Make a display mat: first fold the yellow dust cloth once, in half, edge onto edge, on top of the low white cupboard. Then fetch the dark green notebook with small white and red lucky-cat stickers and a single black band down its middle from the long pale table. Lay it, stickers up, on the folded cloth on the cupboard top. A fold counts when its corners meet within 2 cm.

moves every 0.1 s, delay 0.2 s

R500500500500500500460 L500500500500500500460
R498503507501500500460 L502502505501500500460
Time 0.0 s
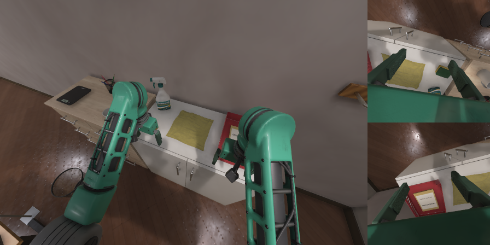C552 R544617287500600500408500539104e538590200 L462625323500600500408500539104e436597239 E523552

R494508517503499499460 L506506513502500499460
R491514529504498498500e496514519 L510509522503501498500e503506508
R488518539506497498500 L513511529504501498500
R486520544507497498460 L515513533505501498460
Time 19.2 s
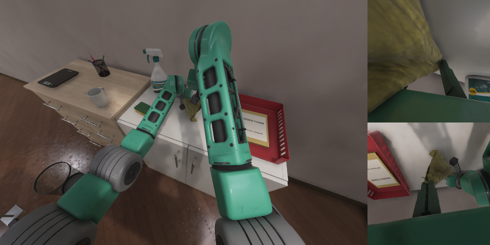C552 R522589349508593536403500523002e527564239 L507633402524579556405509529054e456587279 E523552

L500503500
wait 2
L500503500500500500490
L500504500
L499504501500500500490
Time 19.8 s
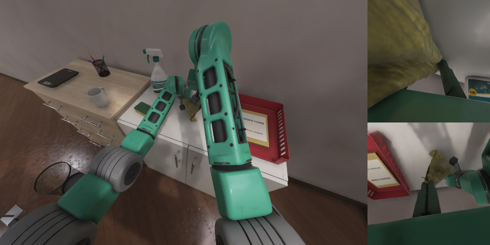C552 R522589349508593536403500523002e527564239 L507633402524579556405508529053e456587279 E523552

L499505502
L500504501500501499490
L501504501500501499490
L501504501499500499490
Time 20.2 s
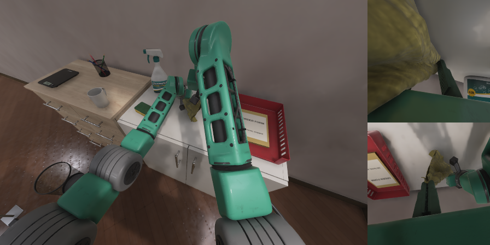C552 R522589349508593536403500523002e527564239 L507634403524579557405508529041e456587279 E523552

L501503501499500499490
L501503501500500500490
L500503502500500500490
L500502502500500500490
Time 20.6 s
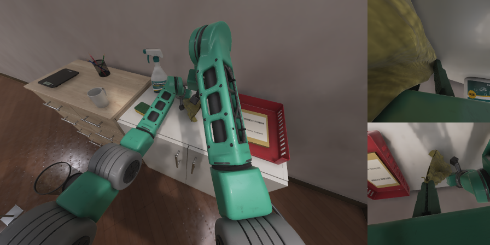C552 R522589349508593536403500523002e527564239 L506635403524579557405508529020e456586280 E523552

L500502501500500499492
L500501500500500499495
hold
hold
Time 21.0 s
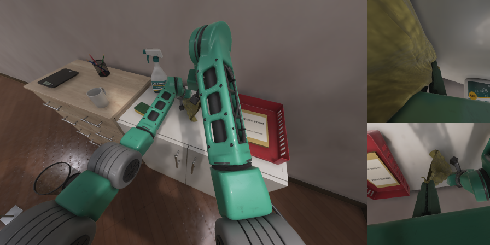C552 R522589349508593536403500523002e527564239 L506636404524579557405509529003e455585280 E523552

hold
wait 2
L499496501
L497491502501501501500
L495485504502502501500
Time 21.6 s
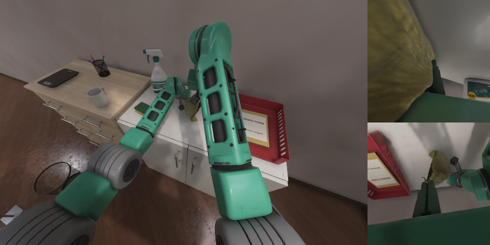C552 R522589349508593536403500523002e527564239 L506635404524579556405509529003e456585280 E523552

L493484505
L492483506502501500500
L492483507503502500500
L493486506504502500500
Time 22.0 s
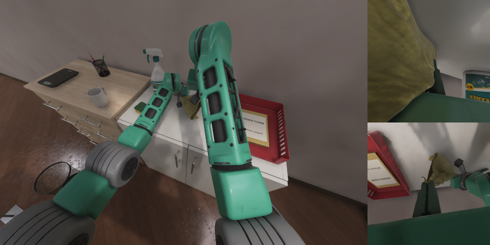C552 R522589349508593536403500523002e527564239 L503630406524578558405507530003e454584281 E523552

L494486506504501499500
L497489504
L499491503
hold
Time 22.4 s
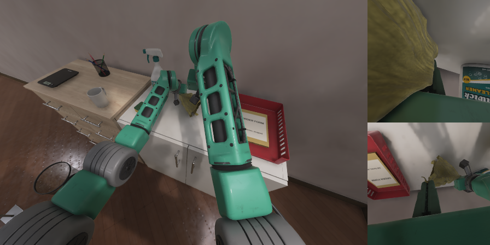C552 R522589349508593536403500523002e527564239 L500627408526576559406507532003e453585281 E523552

hold
hold
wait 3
L500495501
L499493501
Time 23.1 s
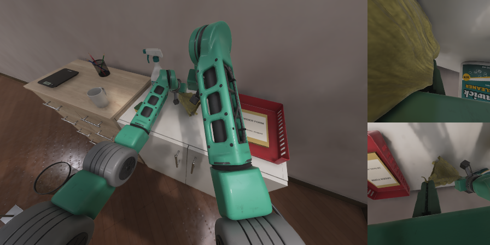C552 R522589349508593536403500523002e527564239 L500626408526576560406507532003e453585281 E523552

L499491502
L498488502501501500500
L498487501
L498488501502500500500
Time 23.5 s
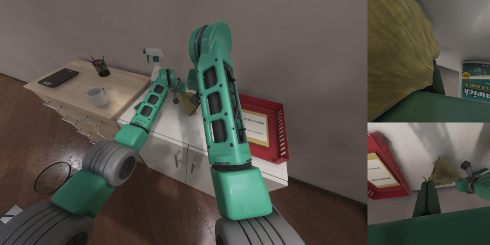C552 R522589349508593536403500523002e527564239 L500625408526576560406507532003e452584281 E523552

L499488502
L499488502
L499486502501501500500
L498488502
